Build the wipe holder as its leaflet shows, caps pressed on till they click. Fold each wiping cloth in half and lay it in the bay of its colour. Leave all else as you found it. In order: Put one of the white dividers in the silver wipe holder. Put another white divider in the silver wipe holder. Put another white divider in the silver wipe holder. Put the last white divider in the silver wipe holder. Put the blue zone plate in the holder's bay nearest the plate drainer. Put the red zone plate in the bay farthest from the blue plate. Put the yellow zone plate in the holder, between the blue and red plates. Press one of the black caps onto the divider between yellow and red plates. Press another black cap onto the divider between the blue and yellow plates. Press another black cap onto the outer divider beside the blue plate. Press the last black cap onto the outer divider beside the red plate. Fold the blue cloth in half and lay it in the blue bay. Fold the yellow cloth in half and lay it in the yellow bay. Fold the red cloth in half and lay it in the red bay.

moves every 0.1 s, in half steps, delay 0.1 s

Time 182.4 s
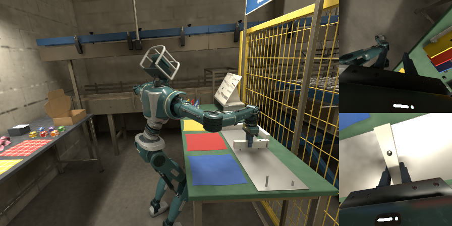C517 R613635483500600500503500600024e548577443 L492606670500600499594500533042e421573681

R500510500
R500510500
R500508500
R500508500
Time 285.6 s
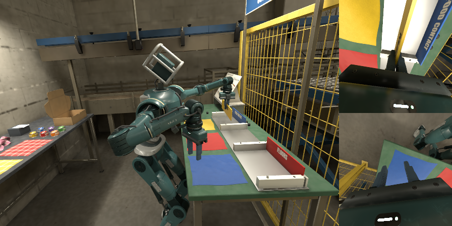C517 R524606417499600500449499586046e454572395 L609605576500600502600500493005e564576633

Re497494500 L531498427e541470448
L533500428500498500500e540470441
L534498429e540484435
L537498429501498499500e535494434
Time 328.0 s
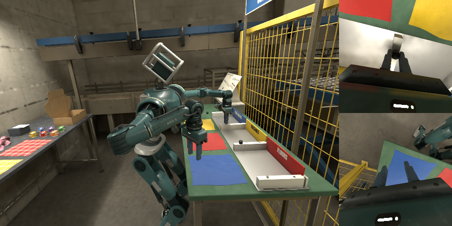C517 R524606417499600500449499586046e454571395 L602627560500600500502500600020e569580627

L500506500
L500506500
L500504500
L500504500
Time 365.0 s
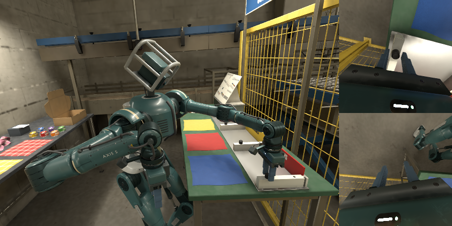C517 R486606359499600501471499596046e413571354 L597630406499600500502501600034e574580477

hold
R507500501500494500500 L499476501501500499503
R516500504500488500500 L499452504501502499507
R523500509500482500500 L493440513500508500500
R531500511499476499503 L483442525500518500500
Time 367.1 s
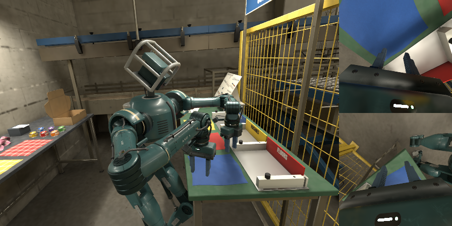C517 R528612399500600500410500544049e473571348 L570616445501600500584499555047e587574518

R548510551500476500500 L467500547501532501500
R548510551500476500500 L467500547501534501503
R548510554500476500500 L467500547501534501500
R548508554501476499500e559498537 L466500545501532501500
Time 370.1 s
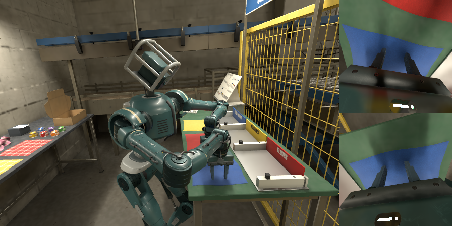C517 R553642425500600500400500501049e503585367 L552641466500600500600500499050e584588535

R500506500 L500504500
R500506500 L500504500
R500506500 L500506500
R500506500 L500506500
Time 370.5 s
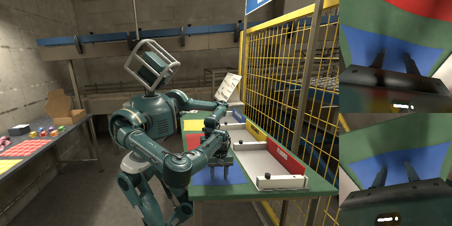C517 R553643425500600500400500501049e503585367 L551642467500600500600500499050e584589535

R500506500 L500506500
R500508500
L500504500
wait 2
R500508500500500500497 L500504500501500501495
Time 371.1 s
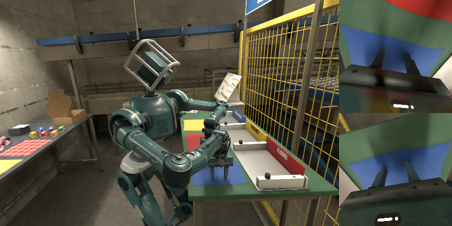C517 R553643425501600500400501501049e503586367 L551643467500600500600500499050e584589535

hold
R500506500 L500504500
hold
R500506500500500500495 L500504500500500500496
hold
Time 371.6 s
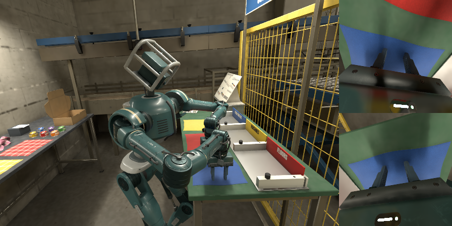C517 R553643425501600500400501501046e503586367 L552642467500600500600500499045e584589535

hold
L500506500
R500504500501500501495 L500506500500500500496
R500506500
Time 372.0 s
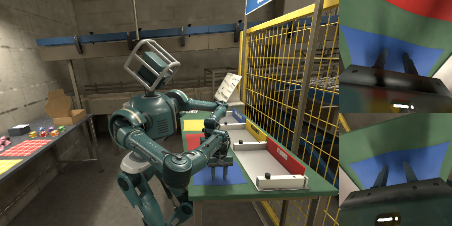C517 R553643425501600500400501501038e503585367 L552643466500600500600500499039e584589535

L500504500
hold
R499506499500500500496 L501504501501500501495
hold
L500506500
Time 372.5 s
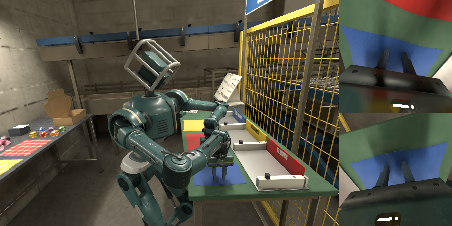C517 R553643425501600500400501501034e503586367 L552642466500600500600500498034e584589535

hold
R500508500499500501496 L500504500500500500496
hold
hold
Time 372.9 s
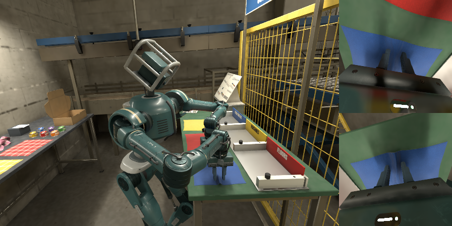C517 R553643425501600500400501501030e503586367 L552643466500600500600500498030e584589535

R499506499 L500506500
R499506499501500501495 L501506501500500500495
hold
hold
L500504500
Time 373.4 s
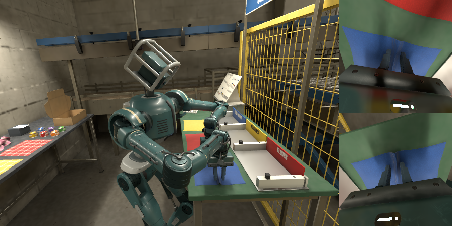C517 R553643425500600500400500501025e503586367 L552643466500600500600500498026e584589535

R499506499500500500496 L500504500501500501496
hold
R500508500 L501506501
hold
R499506499500500500495 L501506501500500500495
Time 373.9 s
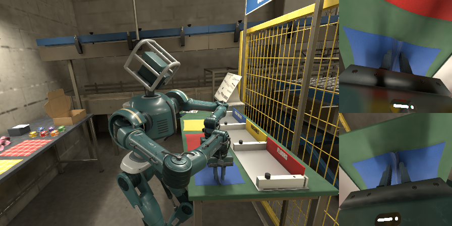C517 R553643425501600500400501501022e503586367 L552643466500600500600500498022e584589535

hold
R500508500 L499504501
hold
R500506500500500503496 L500506500501500501496
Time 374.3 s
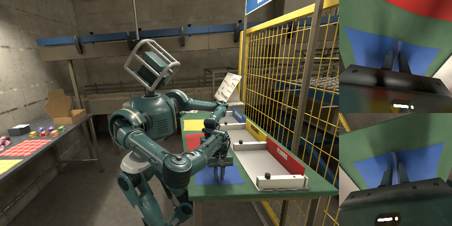C517 R553643425501600500400501501017e503586367 L552642466500600500600500498017e584589535

hold
R500506500500500500500
hold
R499506499500500500493 L500506500500500500493
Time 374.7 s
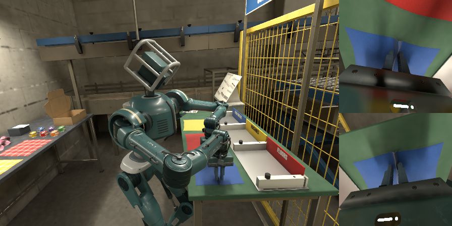C517 R553643425501600500400501501014e503586367 L552643466500600500600500498014e584589535

R499508499500500500493 L500504500500500500493
hold
R500506500 L501506501501500501495
hold
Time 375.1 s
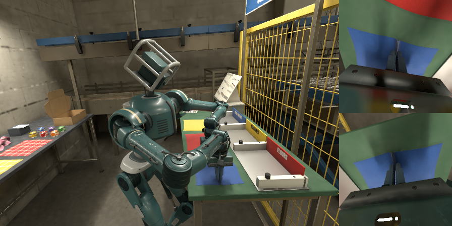C517 R553643425501600500400501501005e503586367 L552643466500600500600500498004e584589535

R500506500501500501495
R500508500 L499506501
hold
R501506499
hold
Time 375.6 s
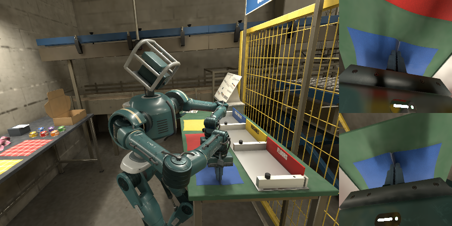C517 R552643425500600501400500501002e503586367 L552643466500600500600500498002e584589535

hold
R501502499500502500500 L499502501
R501498499497502500500 L499498501
R501494499 L500492500
R500488500 L500486500
R500484500 L500484500
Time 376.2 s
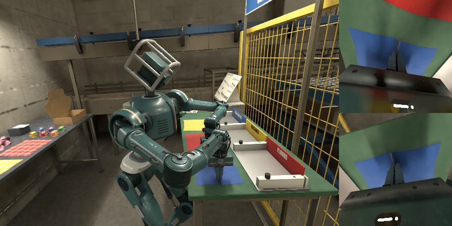C517 R553643425500600499400500502002e503585367 L552642466499600500600501498002e584589535

R500482500 L500482500
R500478500 L500478500
R500474500 L500476500
R500472500 L500472500
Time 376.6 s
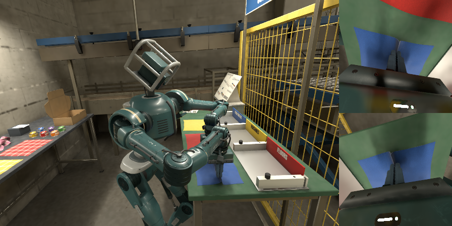C517 R553638425500600499400500502002e503583367 L552637466499600500600501498002e585587534

R500468500 L501468499
R499464501 L501464499
R499464501 L500462500
R501462501 L500462500
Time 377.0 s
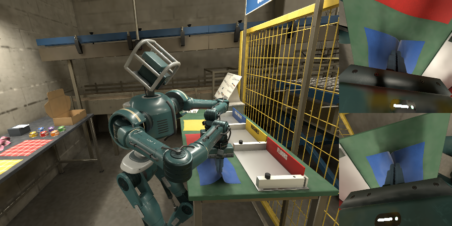C517 R552631425500600499400500502002e504580367 L552630466499600500600501498002e585583534

R501460501 L501462499
R500462500 L500462500
R500460500 L499460499
R500460500 L500460497
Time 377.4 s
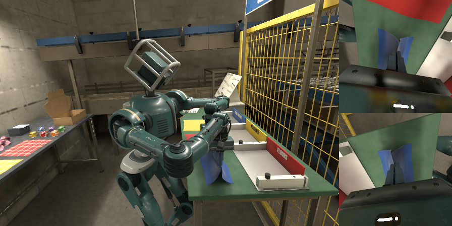C517 R553622425500600499400500502002e504576367 L552622466499600500600501498002e586579533

R501460501 L501460499500498500500
R499462501 L500462500e503464500
R500460500e501472501 L500462500e499454504
R500460500e499460501 L501460499e499458499
